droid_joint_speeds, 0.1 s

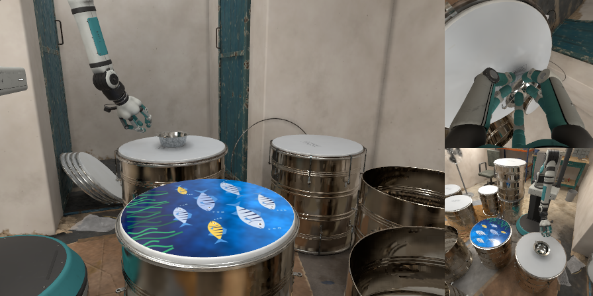R joints -23 42 125 -25 -29 47, 551 262 673, 50 43 -75, 85 -9 51, 30, tips 0 -23 147, 22 -7 147, 13 19 147, -13 19 146, -21 -7 147. Torso joints 547. Camera 470 -1038 899, 31 92 -25, 95 -32 0

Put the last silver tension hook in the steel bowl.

[-0.38, -0.04, 0.38, 0.83, -0.19, -0.27, 0.81, 0.000, 0.000, 0.000, 0.000, 0.000, 0.000, 0.000, 0.000, 0.000, 0.000, 0.000, 0.000, 0.000, 0.000, 0.000, 0.000]
